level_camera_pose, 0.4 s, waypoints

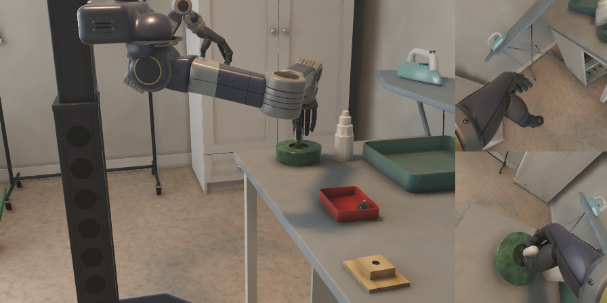R 205 428 1480, 0 100 0, 8 0 100, 18, tips 15 30 124, 21 63 125, 4 63 125, -12 60 121, -28 61 110. L -50 265 1865, 0 100 0, -98 0 -21, 73, tips 15 -3 124, 21 -91 125, 4 -91 125, -12 -92 122, -28 -93 108. Base. Camera 1312, -1 31 95, 100 2 0
R551607620500600500508500600018t500500500i500500500m500500500r500500500l500500500 L488566716500600500402500479073t500500500i500500500m500500500r500500500l500500500 B500500500

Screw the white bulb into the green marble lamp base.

R551607620499600500565501576003t502515495i499491497m500494498r500498500l500498500 L488566716500600500402500479074l500499500
